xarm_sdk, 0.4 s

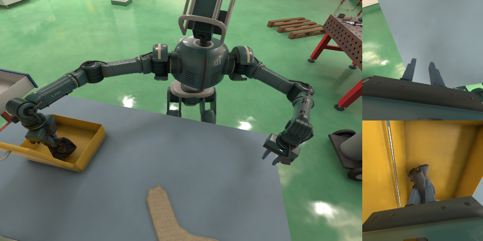R 414 -666 100, 0 1 -100, -100 -1 0, 12. L 535 247 111, 0 0 -100, -66 -75 0, 34. Base. Camera 843 -186 735, -65 9 -76, 7 100 6
right.set_servo_cartesian([414.5, -665.7, 100.5, 179.8, 0.4, -89.3])
right.set_gripper_position(92)
left.set_servo_cartesian([534.8, 247.4, 111.5, -180.0, -0.3, -41.3])
left.set_gripper_position(259)
base.move(0.0, 0.0, 0.0)

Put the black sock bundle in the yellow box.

right.set_servo_cartesian([381.1, -665.9, 53.4, 180.0, 0.4, -89.4])
right.set_gripper_position(51)
left.set_servo_cartesian([534.5, 247.6, 111.3, -180.0, -0.3, -41.3])
base.move(-0.2, -0.1, 0.0)
